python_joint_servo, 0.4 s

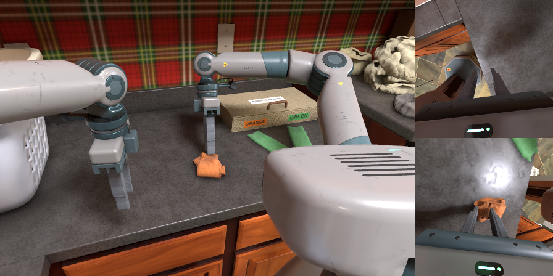R joints 128 45 -121 94 -46 93 -18, 539 -280 52, -29 18 -94, -80 49 34, 34. L joints 139 19 -112 106 135 -78 129, 469 35 109, -2 0 -100, 83 -56 -2, 40. Torso joints 509. Base. Camera 65 163 524, 61 -56 -55, -66 -75 2
right.servo_j([2.239, 0.785, -2.106, 1.636, -0.795, 1.620, -0.306])
right.gripper.move(0.034)
left.servo_j([2.430, 0.325, -1.950, 1.857, 2.357, -1.357, 2.249])
left.gripper.move(0.040)
torso.move(0.509)
base.move(0.000, 0.000, 0.000)

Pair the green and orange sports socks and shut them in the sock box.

right.servo_j([2.347, 0.760, -2.108, 1.654, -0.799, 1.625, -0.109])
left.servo_j([2.318, 0.134, -2.015, 1.457, 2.361, -1.427, 2.276])
